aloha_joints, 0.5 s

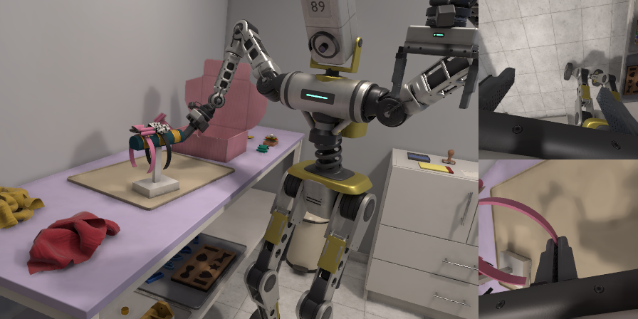R joints 24 134 -95 132 -60 -21 39, 194 -533 121, 61 -24 -76, -78 -35 -52, 3. L joints -15 131 31 80 129 -105 12, 393 396 441, 0 0 -100, 0 -100 0, 110. Torso joints 418. Base. Camera 1151 606 498, -72 -63 -29, -67 74 9
[-0.266, 2.292, 0.542, 1.397, 2.243, -1.830, 0.215, 1.00, 0.419, 2.347, -1.656, 2.297, -1.052, -0.372, 0.675, 0.03, 0.418, 0.000, 0.000, 0.000]

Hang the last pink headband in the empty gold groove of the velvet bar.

[-0.266, 2.293, 0.543, 1.397, 2.243, -1.830, 0.216, 1.00, 0.583, 2.094, -1.910, 2.281, -1.403, -0.920, 0.347, 0.00, 0.418, 0.000, 0.000, 0.000]
